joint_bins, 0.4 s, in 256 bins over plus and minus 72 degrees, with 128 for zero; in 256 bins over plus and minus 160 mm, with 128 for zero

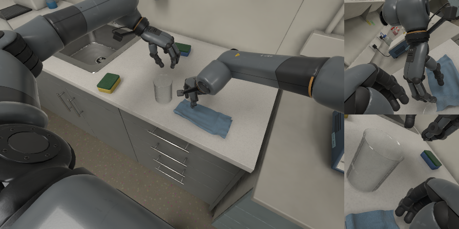R joints 99 11 -106 60 -89 31 -144, 565 213 40, 1 0 -100, 75 66 1, 36, tips 17 21 124, 26 73 125, 6 73 124, -13 41 63. L joints 48 78 -41 80 133 -72 -71, 592 335 148, 6 -23 -97, -25 94 -24, 27, tips 17 -25 124, 26 -69 125, 6 -69 125, -13 -40 66. Torso joints 717. Camera 116 39 555, 53 31 -79, 50 -87 0

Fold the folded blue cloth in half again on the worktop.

148 151 120 167 113 133 171 99 128 128 128 128 128 128 128 128 128 128 128 131 128 128 128 129 128 129 129 73 128 128 128 128 128 128 128 128 128 128 128 128 128
